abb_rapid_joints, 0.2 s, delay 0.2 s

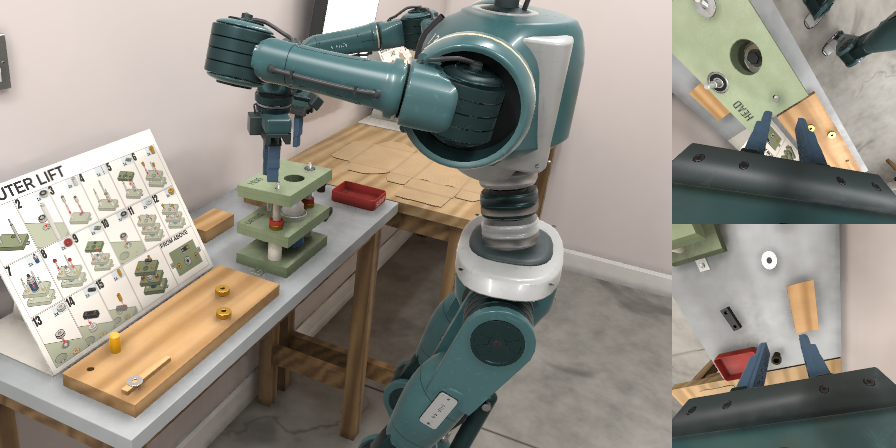R joints 83 57 -97 81 -93 77 -55, 509 -376 139, 1 -1 -100, 99 -17 1, 42. L joints 98 11 -106 96 -84 75 -65, 414 -18 197, 1 0 -100, -53 85 -1, 34. Torso joints 451. Base. Camera -30 1163 687, 23 -88 -43, -96 -28 7
T_ROB_R: MoveAbsJ [82.5,56.9,-96.5,81.1,-92.8,76.7,-55.5], vmax, fine, tool0;
T_ROB_R: g_MoveTo 42.1;
T_ROB_L: MoveAbsJ [97.8,11.0,-105.6,95.9,-84.3,75.0,-64.7], vmax, fine, tool0;
T_ROB_L: g_MoveTo 33.5;
Set_torso [451.5];
Set_base [0.0,0.0,0.0];

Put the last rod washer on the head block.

T_ROB_R: MoveAbsJ [82.6,56.9,-96.5,81.2,-92.8,76.7,-55.4], vmax, fine, tool0;
T_ROB_L: MoveAbsJ [97.4,27.9,-109.2,104.0,-88.0,73.0,-61.8], vmax, fine, tool0;
